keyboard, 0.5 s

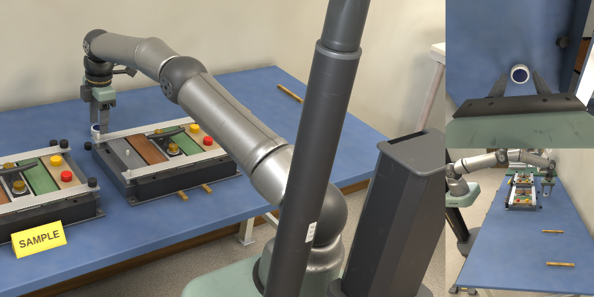R -245 782 1345, 0 100 0, 55 0 -83, 55. Base. Camera 1592, 6 52 85, 99 -11 0

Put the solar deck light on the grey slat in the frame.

> d1 f14
